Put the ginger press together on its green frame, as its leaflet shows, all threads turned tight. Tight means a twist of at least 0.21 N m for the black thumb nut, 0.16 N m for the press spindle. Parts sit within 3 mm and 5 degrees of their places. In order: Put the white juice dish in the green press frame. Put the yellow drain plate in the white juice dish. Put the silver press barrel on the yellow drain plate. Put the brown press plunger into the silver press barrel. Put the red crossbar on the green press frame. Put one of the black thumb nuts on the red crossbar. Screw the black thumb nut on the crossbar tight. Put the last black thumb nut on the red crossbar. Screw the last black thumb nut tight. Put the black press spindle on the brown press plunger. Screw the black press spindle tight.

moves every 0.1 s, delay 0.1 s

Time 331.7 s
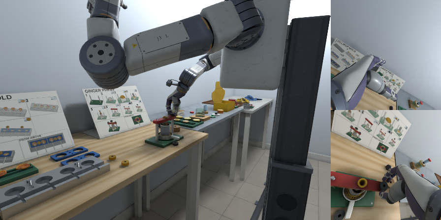C512 R512557518500600499446500584036t515522624i524571625m506574625r490541559l478541553e567485565 L446442456517534593598491485096t515512623i521394624m504394625r487393622l472396602e467497368

R500501500500488500500i500499500m501499500r500500504l500500503
R500501501500474500500l500500502
R501500501500464500500r500500502e532481511
R501499500500462500500r500500502
R500499500500472500500l501500501
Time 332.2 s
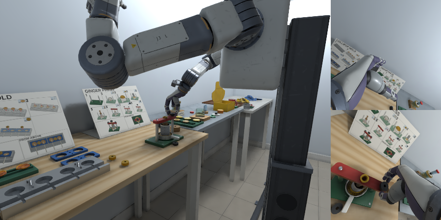C512 R511557518501600500425501566037t515521624i524572625m507572625r490541564l478540558e574481568 L446442456517534593598491485096t515512623i521394624m504394625r487393622l472396602e467497368

R500500500r500499501
hold
Rt500502500i500497500m500496500l500499501
Rt500504500i500496500m500495500
Ri500496500m500495500
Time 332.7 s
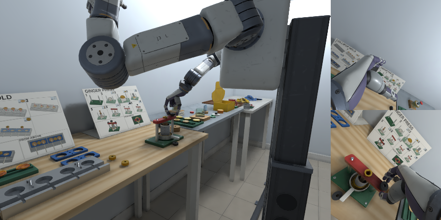C512 R511557518501600500411501546035t515521624i524572625m507571625r490540566l479539559e580478569 L446442456517534593598491485096t515512623i521394624m504394625r487393622l472396602e467497368

Rt500503500i500496500m500495500
Rt500503500i500496500m500495500
Ri500496500m500500499
Rt500503500i500501500
Rt501507499i499496499m499494498r500500499l501500499
